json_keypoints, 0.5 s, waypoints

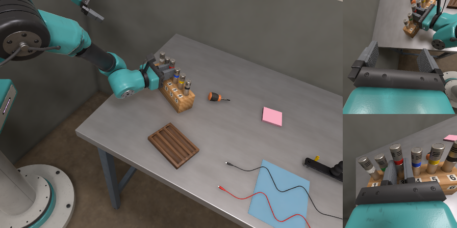R 779 134 104, 91 41 0, 41 -91 0, 19. L 559 262 282, 84 -15 -53, -45 -73 -52, 94. Camera 635 -546 661, 17 63 -76, 99 -13 11
{"right": {"points": [670.1, 84.2, 104.8, 771.3, 151.6, 104.3, 787.4, 116.2, 104.3]}, "left": {"points": [458.5, 280.3, 344.9, 532.9, 221.0, 252.2, 584.8, 303.7, 311.0]}}

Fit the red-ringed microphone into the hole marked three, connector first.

{"right": {"points": [670.2, 84.3, 94.5, 775.3, 143.1, 94.1, 783.6, 124.9, 94.1]}}
